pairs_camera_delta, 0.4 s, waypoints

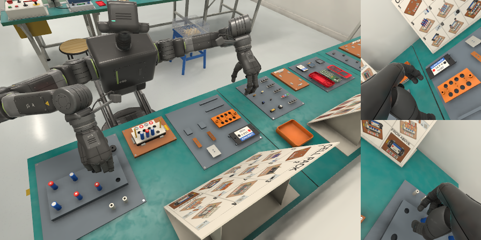R -222 136 598, -5 66 75, 51 67 -55, 10, tips 15 28 124, 15 65 126, 6 43 74, -10 40 66, -22 39 59. L 249 -142 795, -5 66 75, -50 -66 55, 73, tips 15 -3 124, 24 -91 125, 6 -91 125, -10 -41 66, -21 -39 60. Base. Camera 639, 5 -66 -75

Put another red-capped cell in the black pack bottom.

R: position x=-34 y=+41 z=-27 rotation rx=-0.2 ry=+0.0 rz=+0.0 grip=+1 thumb thumb_x=+0 thumb_y=+0 thumb_z=+0 index index_x=+0 index_y=-1 index_z=+0 middle middle_x=+0 middle_y=+0 middle_z=+0 ring ring_x=+0 ring_y=+0 ring_z=+0 little little_x=+0 little_y=+0 little_z=+0 | L: grip=+1 thumb thumb_x=+0 thumb_y=+1 thumb_z=+0 index index_x=+0 index_y=+0 index_z=+0 middle middle_x=+0 middle_y=+0 middle_z=+0 ring ring_x=+0 ring_y=+0 ring_z=-1 little little_x=+0 little_y=+0 little_z=+0 | base forward=+0 left=+0 turn_left=+0.0
